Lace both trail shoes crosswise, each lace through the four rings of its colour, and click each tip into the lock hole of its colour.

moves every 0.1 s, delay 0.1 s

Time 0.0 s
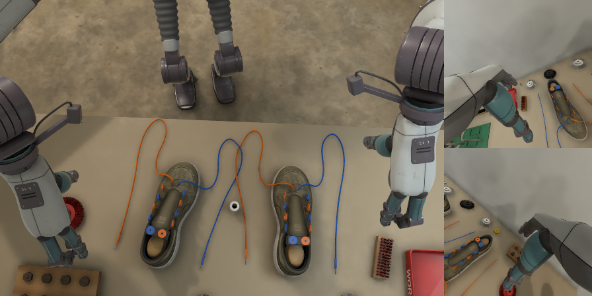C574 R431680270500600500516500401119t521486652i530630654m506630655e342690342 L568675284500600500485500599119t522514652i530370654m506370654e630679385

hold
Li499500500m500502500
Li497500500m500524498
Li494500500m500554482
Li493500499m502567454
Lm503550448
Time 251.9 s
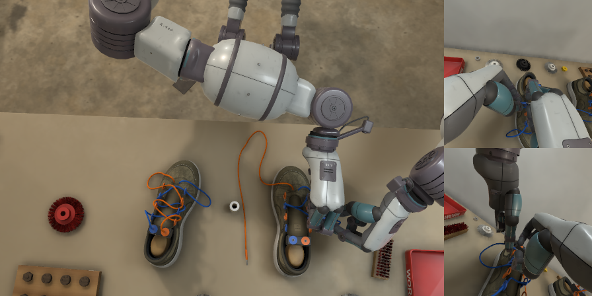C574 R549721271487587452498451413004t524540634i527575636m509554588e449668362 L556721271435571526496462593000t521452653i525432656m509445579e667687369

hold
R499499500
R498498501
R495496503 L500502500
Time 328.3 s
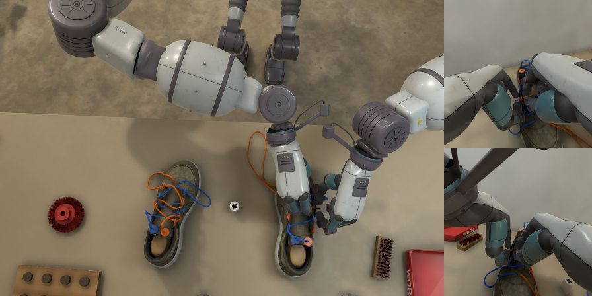C574 R546729279534583455484458411000t521548653i525568654m509555579e424681369 L552734278464593489494509599003t524459634i527425636m509446592e670687372

Lt500495500i501506500
hold
Lt500496500i501506500
Lt500496500i501506500
Li500506499
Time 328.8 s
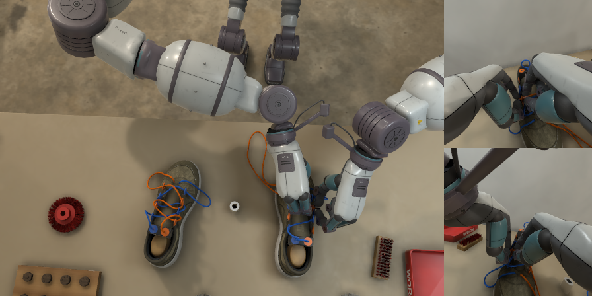C574 R546729279534583455484458411000t521548653i525568654m509555579e424681369 L552734278464593489494509599000t524455634i528431636m509446592e670687372

Lt500496500i501506499
Lt500499498i500503498
Lt500496498i501504498m500500498
Lt500496498i500505497m500500496
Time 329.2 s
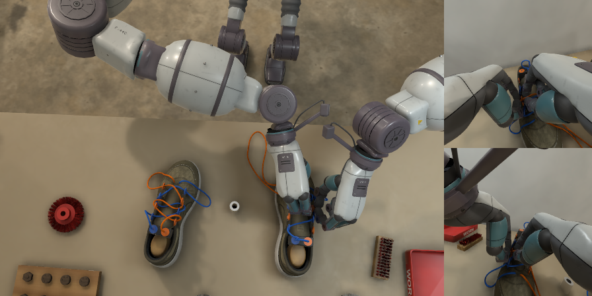C574 R546729279534583455484458411000t520548653i525568654m509555579e424681369 L552734278464593489494509599000t524452634i528435636m509446592e670687372

hold
Rt502513496 Li501505497m500500496
Rt502508497i501492497m500500502 Li501504497m500500497
Rt501500499i500500499m500500505
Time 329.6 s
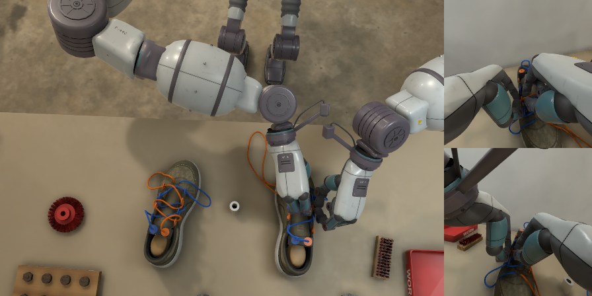C574 R546729279534583455484458411000t520548653i525568654m509555579e424681369 L552734278464593489494509599000t524452633i528435636m509446588e670687372

Rt501494500i499506500m500499512
Rt501493501i499507501
Rt501494501i499507501
R499500500i500503501m499500504
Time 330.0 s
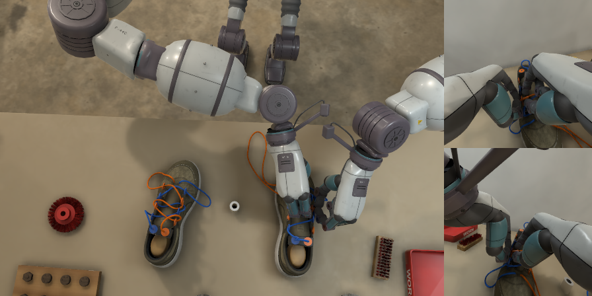C574 R546729279534583455484458411001t521543653i524574655m509554590e424681369 L552734278464593489494509599000t524452633i528435636m509446586e670687372

R498499501
R497497502i500499500 Lt501495498i501506497m500500498
R495494502t500501500
R493492503501500500500t500501500 L501500500t501494497i501507496m500499497
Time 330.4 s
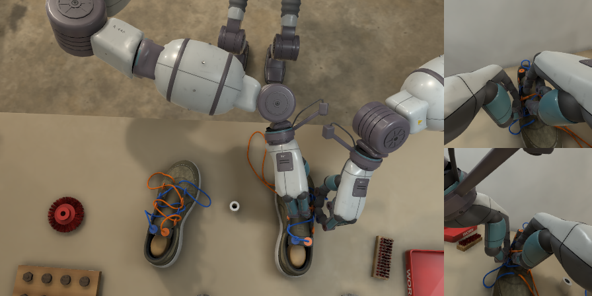C574 R545728280534583455484458411004t521540653i524576655m508554593e424680370 L552734278464593489494509599000t524452633i528435636m509446585e670687372

R492492504 L503500500
R493492504 L505500500500500499500t501493496i502507495m500499498
R494493504 L507500500
R494493503 L507501500500500499500t501491496i502508495m500500498
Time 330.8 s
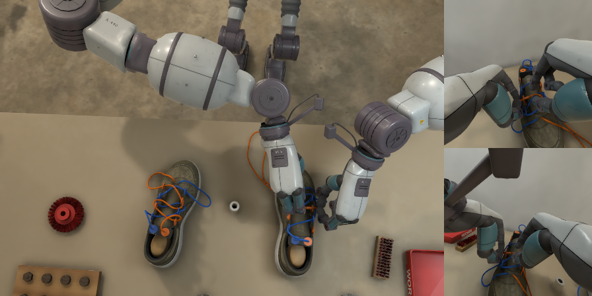C574 R542725281534583456484459410003t521541653i524575655m508554593e421678372 L554734278464593489494509599000t524452633i528436636m509445583e671687373

R494493503 L507501500500499499500t501493497i501507496m500500497
R495493503 L507501500500499498500t501496498i500505497
R496495503 L506500500
R498497501 L504500500m500500499e501495502
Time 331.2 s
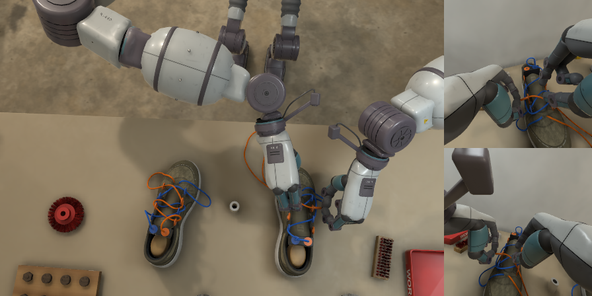C574 R540722283534583456484459410003t521541653i524575655m508554593e418677374 L557735278466594489493509599000t524452633i529435636m509445580e672688374

R499499500 Le500495501
hold
hold
hold
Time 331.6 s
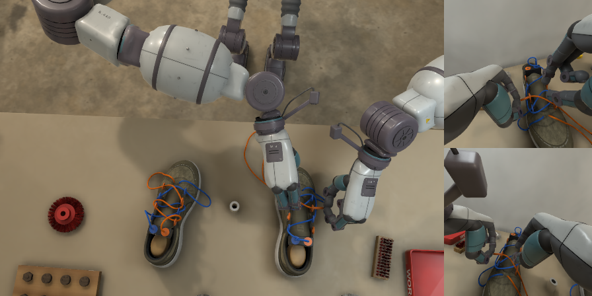C574 R539721283534583456484459410003t521541653i524575655m508554593e417676374 L558734278467594489493509599000t524452633i528436636m509445579e672686374

L501500499
L503500498
L506501498
L508502498
L509501497
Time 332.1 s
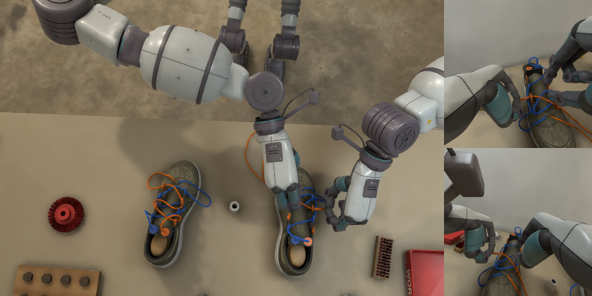C574 R539721283534583456484459410003t521541653i524575655m508554593e417676374 L559735277467594489493509599000t524452633i528436636m509445579e673687375

L510499496500500499500
L511495495500501495500
L511490493500503491500
L510486492501504486500
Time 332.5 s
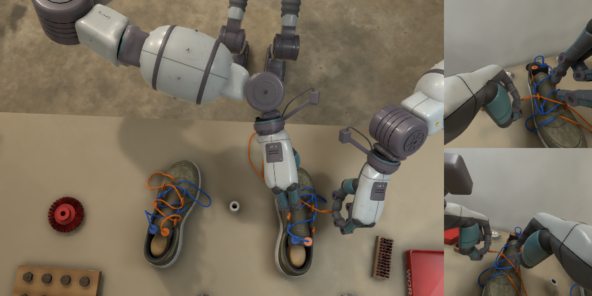C574 R539721283534583456484459410003t521541653i524575655m508554593e417676374 L564734276469595489494509599000t524452633i528436636m509445579e674687376

L510483492502504483500
R499500500 L509481492502504482500t501495498e483477488
R498498500 L510480491502504482500
R492494501503500500500 L512473491501503483500t501494497i501506496
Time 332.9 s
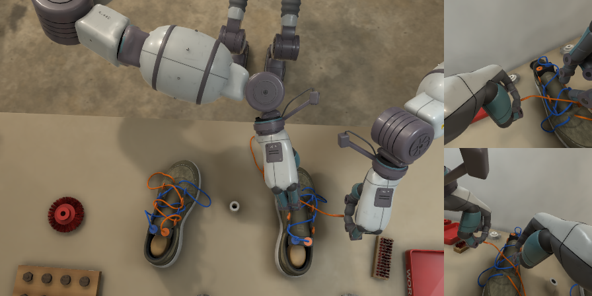C574 R539721283534583456484459410003t521541653i524575655m508554593e417676374 L569728272491599492502508600000t524452633i528436636m509445579e669679372

R483488501506500501500 L515464490499503485500t501493497i501507496
R473481501510499502500e485475517 L517453489498502488500t501492496e491476499
R467476502512499503500e484469521 L518446489496502490500i502508495e493477501
R463474503513499503500 L519441489495502491500e494487499
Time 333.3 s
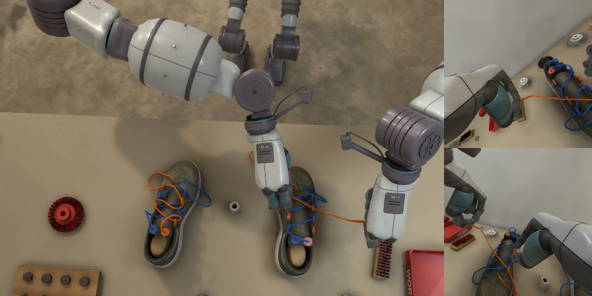C574 R532717284533587464485467407003t521541653i524575655m508554593e413670379 L576713268513599492508507599000t524452633i528436636m509445579e664670370

R463475502514499503500 L520443489496501491500t501491495i502509494e494494497
R463475500515499504500 L520443487496501491500e493494496
R462475501514499504500 L518444487496501490500e490491495
R462475503512499503500 L510448492496501491500e487492492
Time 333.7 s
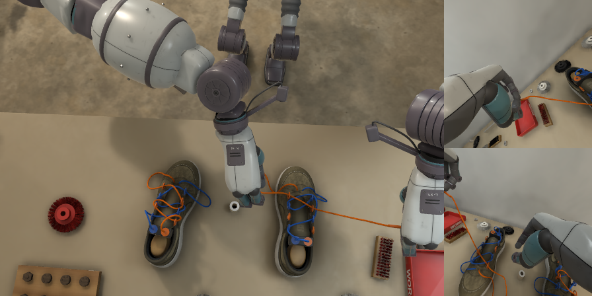C574 R516707285529594482488485402003t521541653i524575655m508554593e407660387 L585687262525596485512513598000t524452633i529436636m509445579e661666369

R460477506510499502500 L496454499496501492500
R458477508506499501500 L474462507496501493500
R456480510503500501500e476514518 L456471515497501494500
R455479511e475516519 L445476520497501495500e467489482
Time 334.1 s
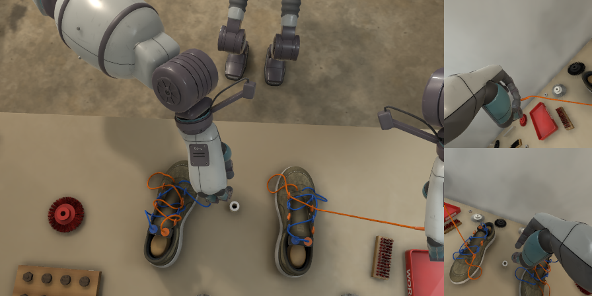C574 R499696288526596496489499401003t521541653i524575655m508554593e401656395 L585666261535591479515516597000t524452633i529436636m509445579e654660366

R455481511e477509522 L443479521498501495500t501494497i500507496m500499499
R459481511e480501524 L444484521498501496500i500506496
R463485510e483501522 L447491522498502498500t501495498i500505497
R469489507 L449504523498502500500t501496498
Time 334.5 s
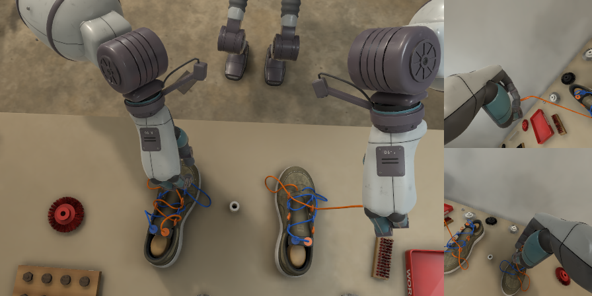C574 R479688293526597497489500401003t521541653i524575655m508554593e390661405 L561657270541588475518519596000t523452633i528435636m509444578e640654359

R475494504 L450515523498502502500
R478497501 L452522522498502504500t501495498
R478498501e492509507 L453524523497502504500e481504490
R478497502e492514505 L453524524497502504500t501494497i501506496e479503490
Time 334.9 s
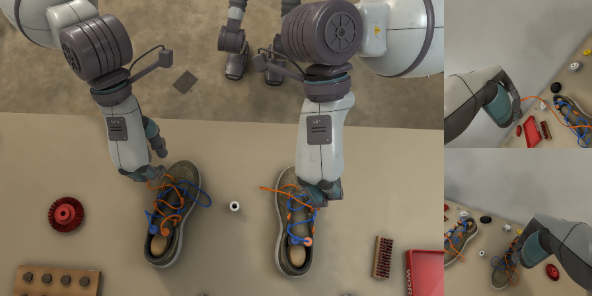C574 R468684296526597497489500401003t521541653i524575655m508554593e385663411 L541660279539587471521522595000t523452633i528436636m509444578e630654354

R479498502501500500500 L453524522498502505500t501493497i501507496e478506489
R483500500502500500500 L458530511498502507500i502508495e481513488
R487503497504500500500 L466537499497502508500e488521488
R492507494506500499500 L475543486496502510500t502492496e495530488
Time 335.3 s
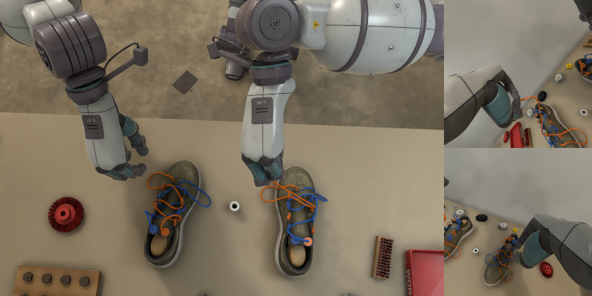C574 R459683296526597498489501401003t521541653i524575655m508554593e383667413 L520671289532589466522528593000t523452633i528435636m509444578e621657349

R496508491508500499500 L479547477496503512500i501509494e501536489
R496509491509500500500 L481549473496503513500t502491495e503538490
R498509491508500500500 L483548474496503513500e503538492
R503510491508500499500 L488545477495503511500e508536495
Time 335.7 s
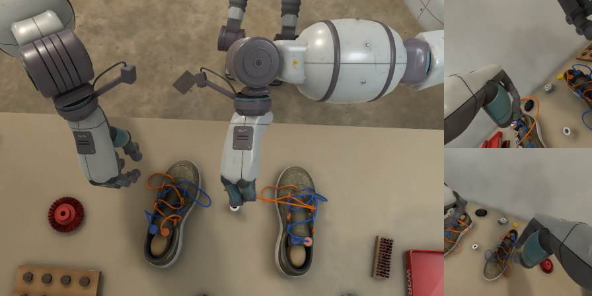C574 R456686294527596509490512401003t521541653i524575655m508554593e385666409 L507693281514590460519538591000t524452633i528436636m509444578e619671345

R512512491508500499500 L496540481495502510500e512534498
R526516488507500500500 L509532487496501509500e519529502
R540518486507500500500 L521526492497501507500e529524507
R547520485507500499500 L528522496497501505500e532520510
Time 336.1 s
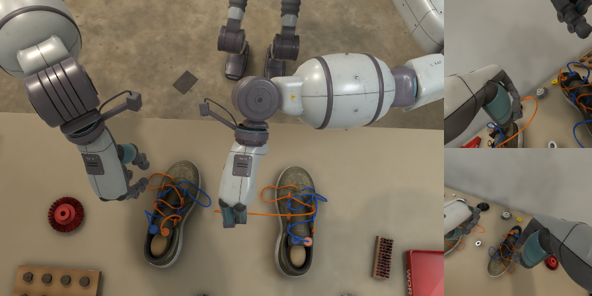C574 R461692290528594520490524403003t521541653i524575655m508554593e391666401 L504710273500589454515545588000t524452633i528436636m509444578e623685343

R548519485506501498500 L529519497497501505500e532517512
R543520487504502496500 L525516499
R537518489502504494500 L521511500499501501500
R530517491501506491500 L517506501499500499500
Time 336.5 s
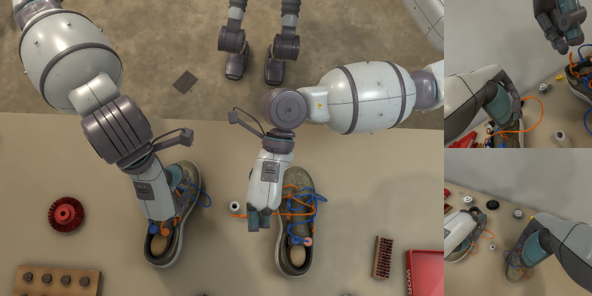C574 R481700284532590529490533406003t521541653i524575655m508554593e403667388 L516718271493587451513549586000t524452633i528436636m509444578e637692348

R527516491499507488500 L516503502500500498500
R526515492498508487500 L515501502500500497500
R526515492499508487500 L516501501500500497500e510496506
R527515492499508487500 L515502502500500497500e510495506
